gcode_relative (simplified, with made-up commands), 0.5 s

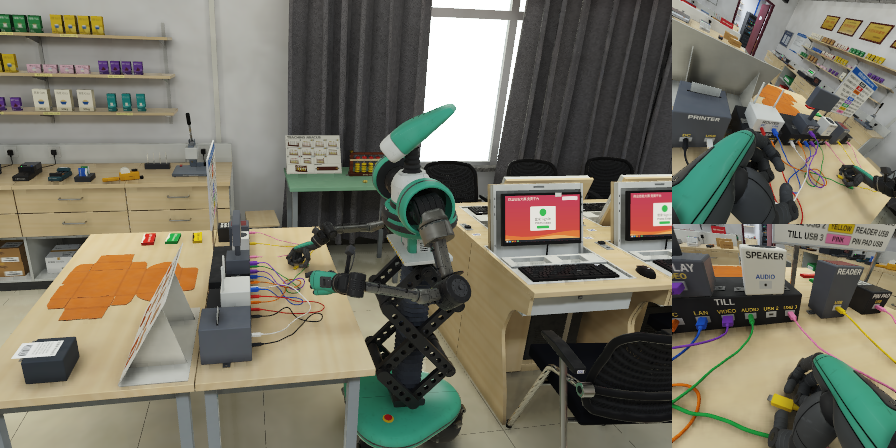R 444 -220 4, 28 43 -86, 84 -55 0, 11, tips 17 28 107, 18 66 108, 6 43 75, -10 40 67, -22 39 60. L 393 286 216, -14 -91 -40, -99 15 1, 7, tips 17 -31 107, 18 -62 108, 6 -43 74, -10 -40 66, -22 -39 60. Base. Camera 576 1712 934, -14 -93 -35, -99 14 3

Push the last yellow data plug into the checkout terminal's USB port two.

T1 G91 G1 X-0.1 Y0.3 Z-6.9 A0.0 B0.0 C0.0 S11.3
T2 G91 G1 X0.0 Y0.0 Z0.0 A0.0 B0.0 C0.0 S6.4
